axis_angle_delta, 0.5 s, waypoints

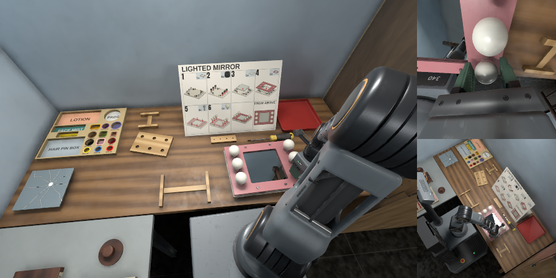R 282 -213 852, 0 1 -100, 26 -97 0, 49. Base. Head -7 53. Camera 14 157 1454, 60 -8 -80, -13 -99 0

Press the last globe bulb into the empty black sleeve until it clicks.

position: 0.1 0.0 7.6; rotation: 0.74 0.67 -0.01 0.5
base: 0.0 0.0 0.0
